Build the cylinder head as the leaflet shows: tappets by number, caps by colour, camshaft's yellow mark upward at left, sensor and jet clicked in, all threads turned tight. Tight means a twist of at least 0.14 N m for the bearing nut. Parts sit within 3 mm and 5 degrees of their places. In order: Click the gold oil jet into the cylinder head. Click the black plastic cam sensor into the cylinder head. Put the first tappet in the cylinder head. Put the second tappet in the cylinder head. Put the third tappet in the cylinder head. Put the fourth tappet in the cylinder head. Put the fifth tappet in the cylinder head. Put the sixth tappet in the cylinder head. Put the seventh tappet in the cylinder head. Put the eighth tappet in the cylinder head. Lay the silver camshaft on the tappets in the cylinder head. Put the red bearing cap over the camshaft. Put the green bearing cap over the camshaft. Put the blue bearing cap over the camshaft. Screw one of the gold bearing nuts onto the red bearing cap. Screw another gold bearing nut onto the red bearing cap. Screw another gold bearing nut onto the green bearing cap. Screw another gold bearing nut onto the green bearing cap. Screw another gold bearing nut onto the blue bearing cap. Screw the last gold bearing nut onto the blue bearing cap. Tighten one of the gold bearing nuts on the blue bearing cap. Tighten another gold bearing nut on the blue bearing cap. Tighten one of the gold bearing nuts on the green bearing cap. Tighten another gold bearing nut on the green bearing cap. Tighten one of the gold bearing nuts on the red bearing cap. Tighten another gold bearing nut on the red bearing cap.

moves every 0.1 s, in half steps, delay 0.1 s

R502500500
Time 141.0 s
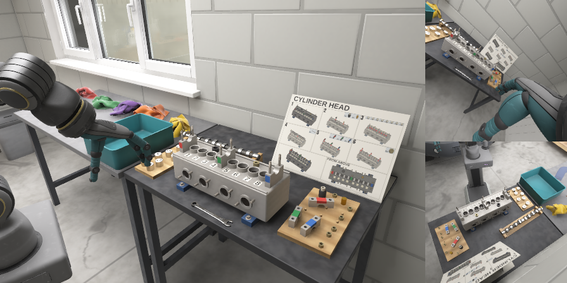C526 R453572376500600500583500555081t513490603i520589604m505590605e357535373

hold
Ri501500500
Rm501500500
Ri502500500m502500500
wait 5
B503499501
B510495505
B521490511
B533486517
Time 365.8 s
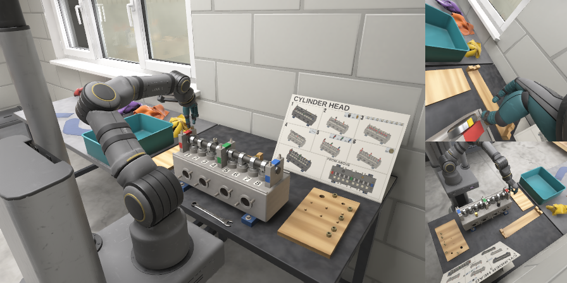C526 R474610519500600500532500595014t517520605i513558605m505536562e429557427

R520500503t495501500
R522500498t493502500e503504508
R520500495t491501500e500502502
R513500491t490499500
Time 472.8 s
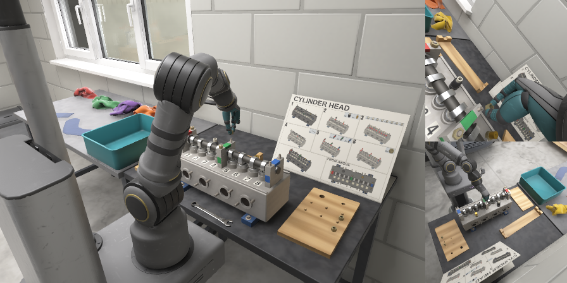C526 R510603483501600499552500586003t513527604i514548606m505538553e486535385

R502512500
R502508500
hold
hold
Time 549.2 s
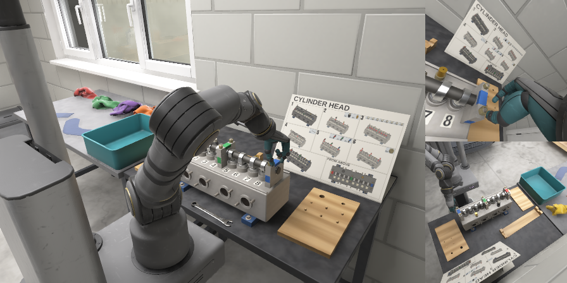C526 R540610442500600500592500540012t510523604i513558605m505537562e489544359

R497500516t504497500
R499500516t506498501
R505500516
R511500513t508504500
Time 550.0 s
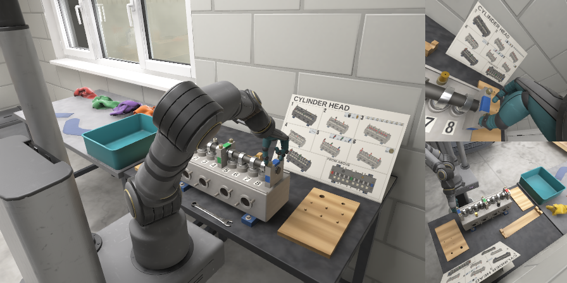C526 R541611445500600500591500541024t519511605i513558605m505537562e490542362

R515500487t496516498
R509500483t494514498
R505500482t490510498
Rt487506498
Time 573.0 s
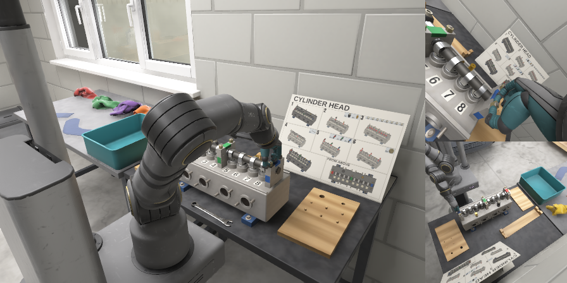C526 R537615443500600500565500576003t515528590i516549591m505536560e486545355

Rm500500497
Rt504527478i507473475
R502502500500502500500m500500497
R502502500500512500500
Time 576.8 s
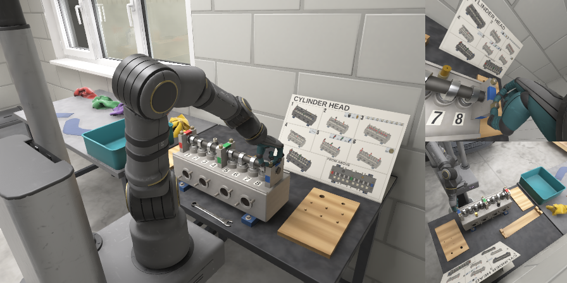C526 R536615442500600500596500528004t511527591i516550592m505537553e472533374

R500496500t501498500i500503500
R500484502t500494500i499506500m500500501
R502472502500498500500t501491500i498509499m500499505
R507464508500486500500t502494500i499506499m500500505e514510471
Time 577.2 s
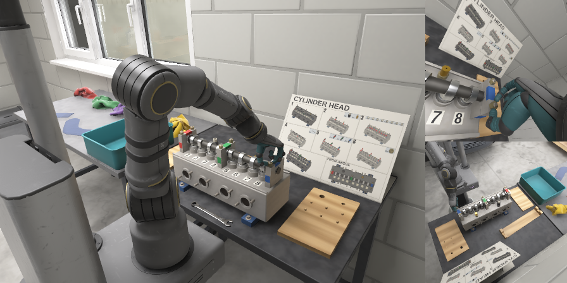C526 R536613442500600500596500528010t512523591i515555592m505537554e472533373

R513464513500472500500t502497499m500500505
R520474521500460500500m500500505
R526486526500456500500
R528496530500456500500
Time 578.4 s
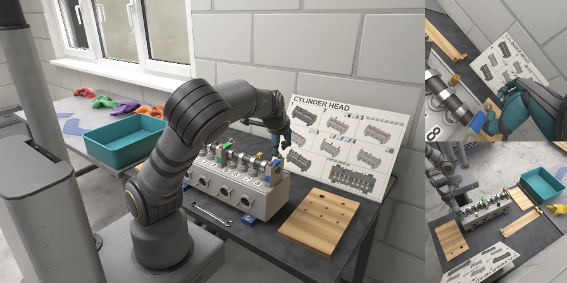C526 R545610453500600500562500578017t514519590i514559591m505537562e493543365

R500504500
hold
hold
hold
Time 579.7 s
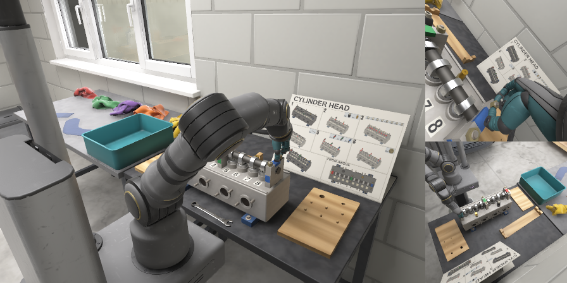C526 R545615453500600500551500586006t514525590i515550592m505537562e499547362

Rt500503500i500501500
Rt500504498i501494497
Rt502515491i504482489m500500498
Rt504524483i506475479m500500497
Rt504526480i507474476
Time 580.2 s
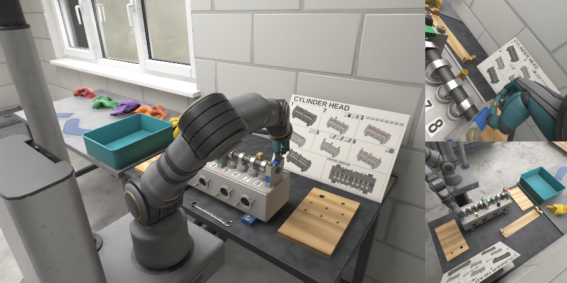C526 R545615453500600500551500586003t515528590i515549592m506537561e498547362

Rt504527479i507473475m500500497
hold
Rm500500497
hold
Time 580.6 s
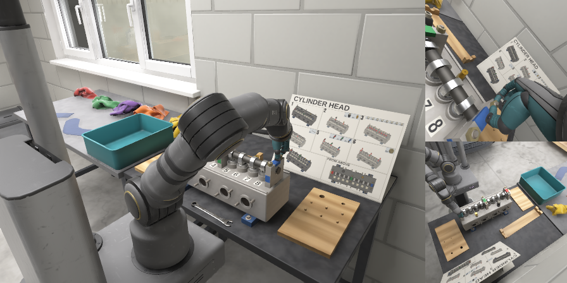C526 R545615453500600500551500586002t515529590i515550592m506537558e498547362

R500502500500510500500
R500502500500522500500m500500498
R500502500500530500500
R500502500500532500500
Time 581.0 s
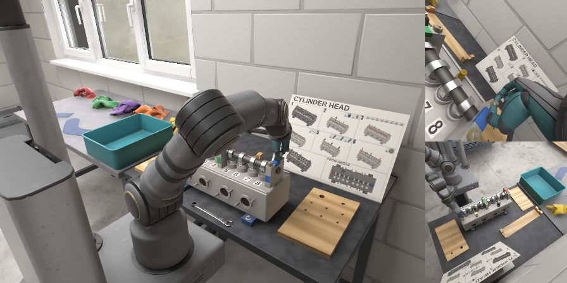C526 R545615452500600500558500582002t515529590i515550592m506537555e494543366

R500502500500534500500m500501498
R500502500500534500500
R500502500500534502500
R500502500500532502500
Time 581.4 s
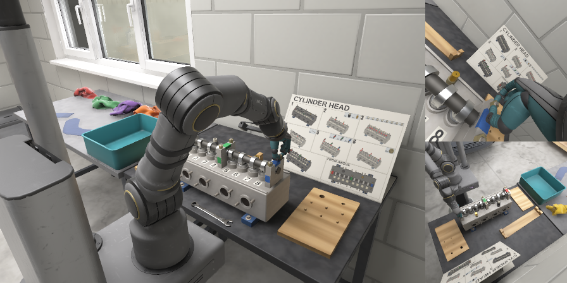C526 R545615452500600500573500568002t515529590i515550592m506538553e486537374

R500502500498532500500
R500502500500532500500
R500502500500534500500e463486547
R502502500500534500500
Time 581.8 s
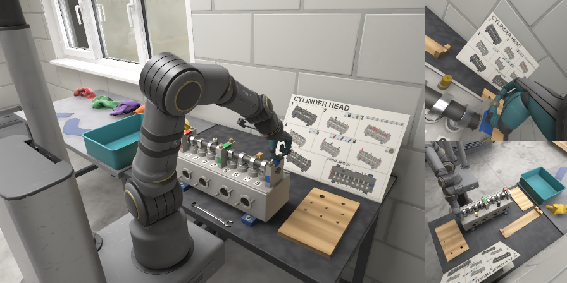C526 R545615452500600500584500555002t515529590i515550592m506538553e481534381

R502502500500534500500
R500502500500532500500
R500502498500532502500
R502502498500534500500
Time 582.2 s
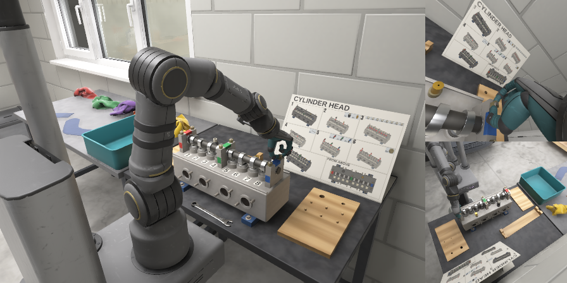C526 R545615452500600500594500534002t514529590i516550592m506538553e474532390

R502502498500534500500
R502502498500534500500
R502502498500534502500
R502502498500534502500
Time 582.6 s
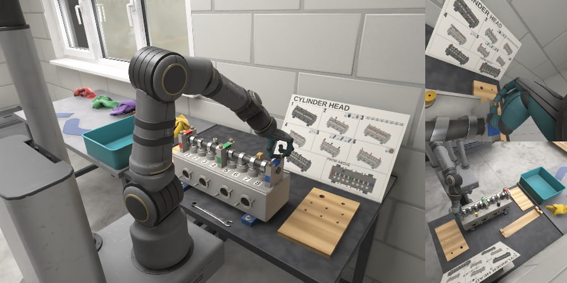C526 R545615452500600500599500517002t514529590i516550592m506538553e475532391

R502502498500534500500
R500502498498532500500
R502502498500526500500
R502502498500518502500
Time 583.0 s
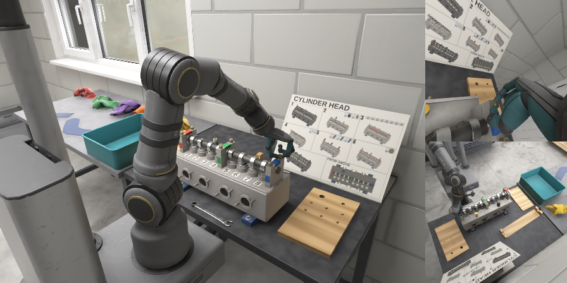C526 R545615452500600500600500495002t513529590i516550592m506538553e482534391

R502502498500514500500
R502500500500498500500
hold
hold
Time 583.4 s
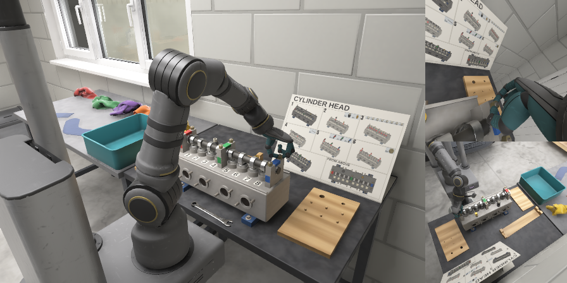C526 R545615452500600500599500489002t513529590i516550592m506538553e483534391

hold
hold
R502500500500508500500
R500500500500518500500
R500500500500524502500
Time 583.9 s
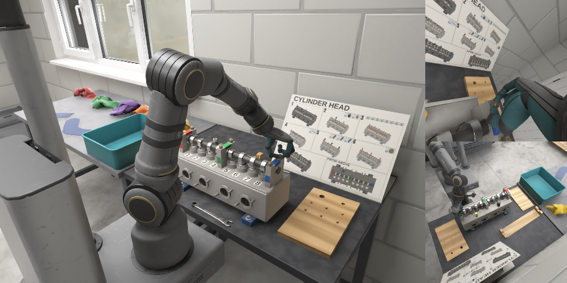C526 R545615452501600500600499491002t513529590i516550592m506538553e482534391

R500500498500526502500
R500500498500524500500
R500500498500524500500
Rt508526478i507472474
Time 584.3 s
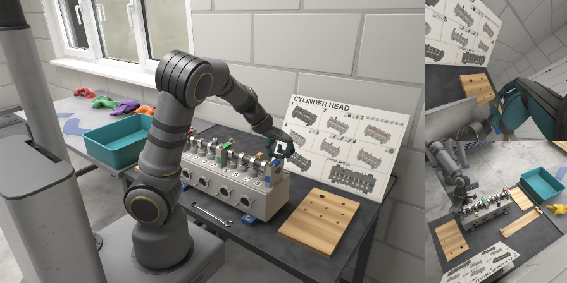C526 R545615452501600500597499475002t513529591i516550592m506538553e487536392

hold
hold
Rt506521485i505477482
Rt501508496i501491495
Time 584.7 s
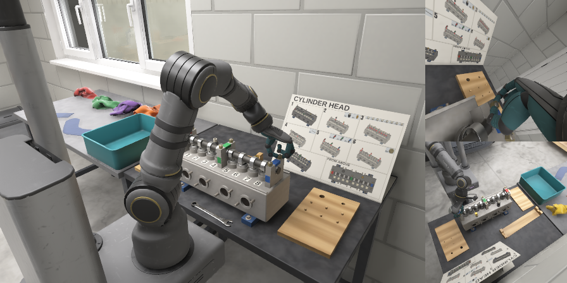C526 R545615452500600500596500471002t513529591i516550592m506538553e488536393

Rt499500500i500501500
Rt499499500
Rt500498500i500503500
R502496500500502500500t500497500i500503500
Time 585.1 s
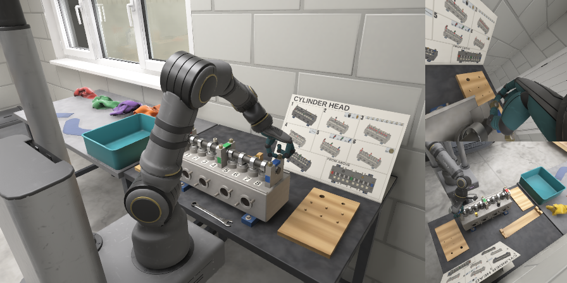C526 R545615452500600500596500471005t512527591i516551592m506538553e488536393

R502484500t500494500i499506500m500500501
R500470502500498500500t501491500i499508499m500499505
R491460509500486500500t501494500m500500505
R481460517500472500500t501497500m500500505
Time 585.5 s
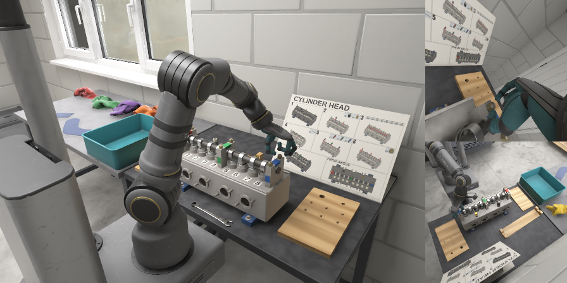C526 R544610453500600500596500472016t513520591i515559592m506537557e485535392

R478474522500462500500t501500500i499501500m500500505
R476488522500456500500
R478498522500454502500
R476500522500454502500m500500501e412492533
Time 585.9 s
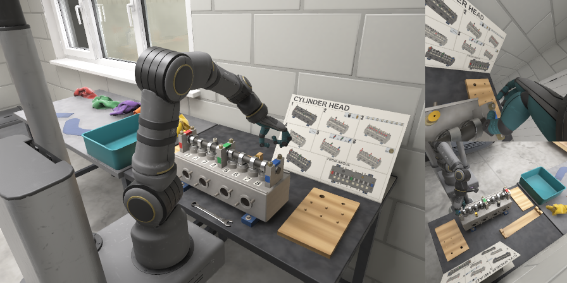C526 R540607456500600500600500498017t514520591i514560592m506537561e474532393

R478502524500454500500e418498534
R478498524500454500500
R480498522500456500500
R479498520500456500500
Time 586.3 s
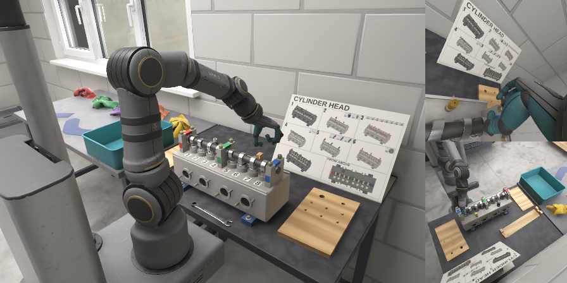C526 R535607461500600499597500526017t514519591i514560592m506537562e461532397

R478500522500454500500
R478500522500454500500
R478500522500454500500
R478500522500456500500
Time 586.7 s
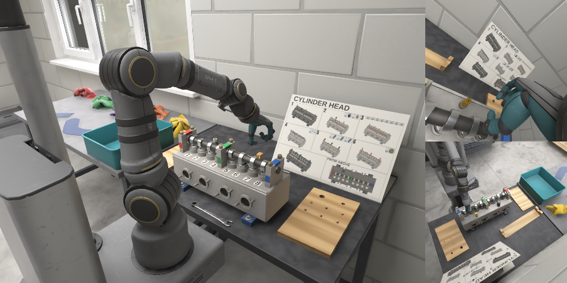C526 R531607465500600500585500552017t514519591i514560592m506537562e459532396

R478500522500454502500
R478502522500454502500e506498498
R480500522500454500500e506500502
R480500522500454500500e508500501
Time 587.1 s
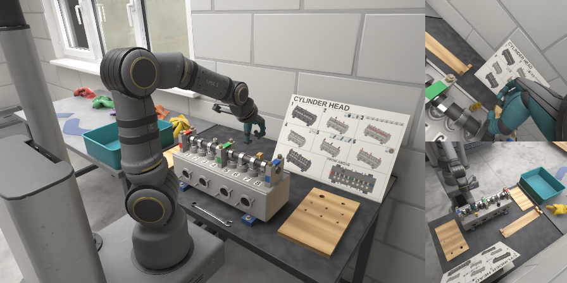C526 R527607469500600500567500574017t514519591i514560592m506537562e460531395

R478500522500454500500e514500499
R478500522500454500500e518500501
R478500522500454500500e522500500
R478500522500454500500
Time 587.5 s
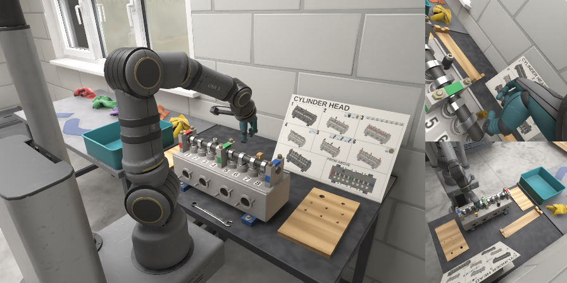C526 R523607472500600500547500588017t514519591i514560592m506537562e462532395

R478500522500454502500
R478500522500454500500
R478500522500454500500
R478500522500454500500
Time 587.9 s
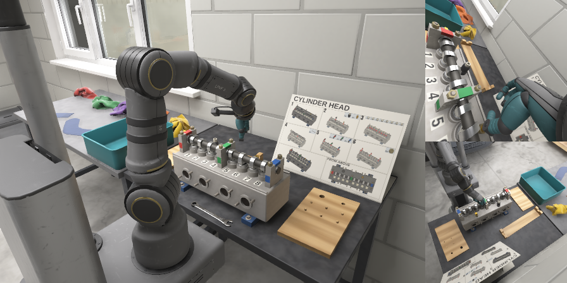C526 R518607477501600500516500599017t514519591i514560592m506537562e470532395

R478500522500456502500
R478500522500456502500
R476502524500456500500
R474504524500458500500
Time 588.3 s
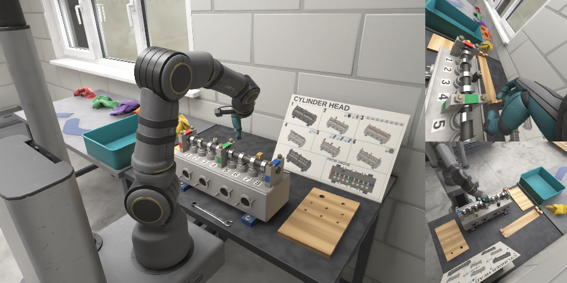C526 R513607481500600500488500599017t514519591i514560592m506537562e479533394

R479510520500468500500
R487516513500480502500
R494516506
R500512502
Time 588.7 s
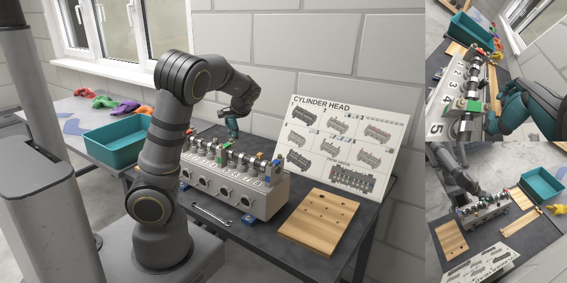C526 R510610483500600500472500596017t514519591i514560592m506537562e486535395

R500506500
R502504500
hold
hold
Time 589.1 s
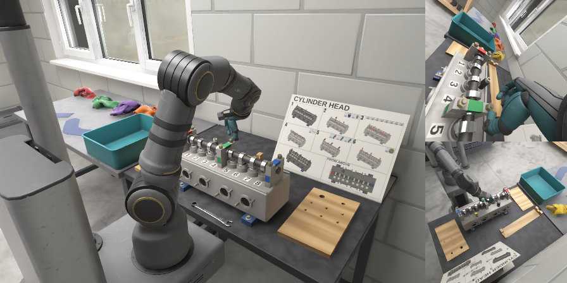C526 R510611484500600500472500596017t514519591i514560592m506537562e487536395

hold
R500508500t500503500i500497500
R500516500t501505500i501495500
R502520502i501495500
R502518502i501495500
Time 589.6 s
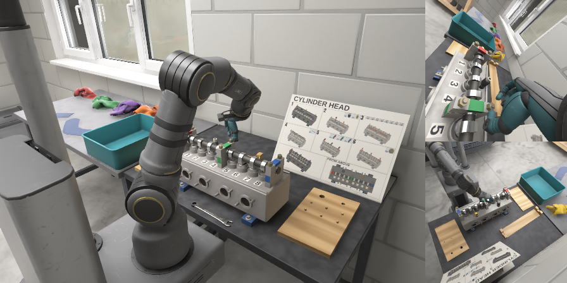C526 R510612484500600500472500596013t514522591i514558592m506537562e487536395

R502514500i500495500
Rt500501500i500495500
R502504500t500502500i500495500
Rt500503500i501495500
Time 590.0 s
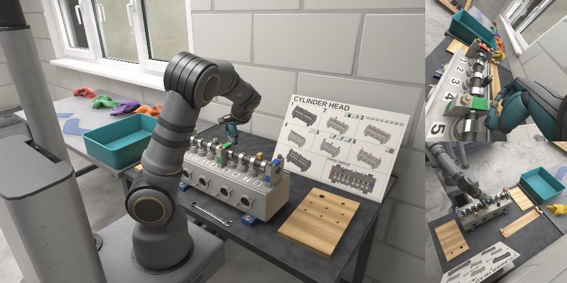C526 R510615484500600500472500596007t515525591i515551592m506537562e489537395

Rt500503500i500501500
Rt500500499i500499500
Rt501510494i502489494m500500499
Rt503520487i505479485m500500497
Rt504527480i507475477
Rm500500497
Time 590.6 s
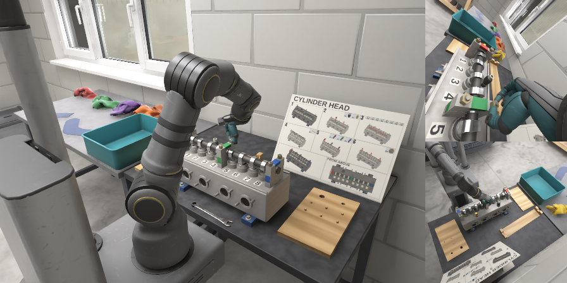C526 R510615484500600500472500596003t515527590i515549591m506537561e489537395

Rt504528480i507474477m500500497
Rt504527479i507473476
Rm500500497
hold
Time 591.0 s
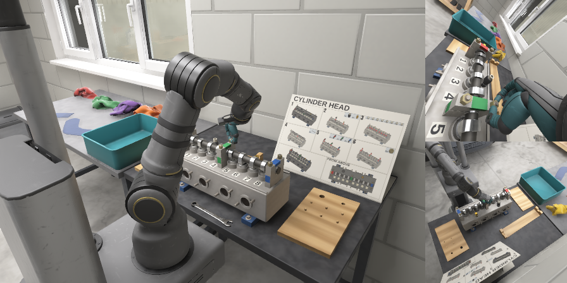C526 R511615484500600500472500596002t515529590i515550592m506537556e489537395

R500500500500510500500
R500500500500522500500i507473475m500500498
R502500500500530500500
R502500500500532500500
R502500500500532500500
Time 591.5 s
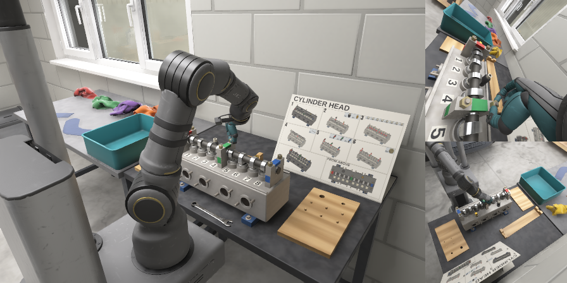C526 R510615484500600500485500599002t514529590i515550592m506537554e485535395

R502500500500532500500
R502500500500532500500
R502500500500532500500
R502500500500532500500
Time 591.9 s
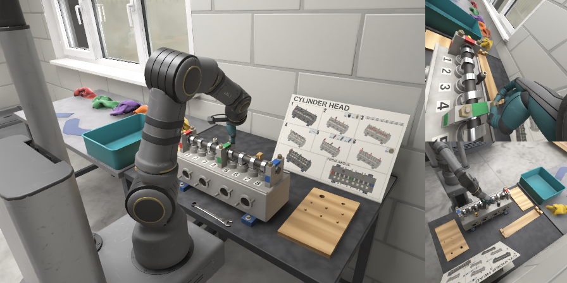C526 R510615484500600500505500600002t513529590i516550592m506537554e478533395

R502500500500530500500
R502500500500524500500
R502500500500518500500
R502500500498512500500
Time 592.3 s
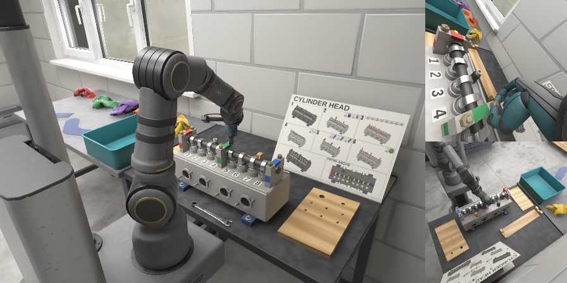C526 R510615484500600500520500598002t513529590i516550592m506537554e475533396

R502500500498512500500
R502500500500498500500
hold
hold
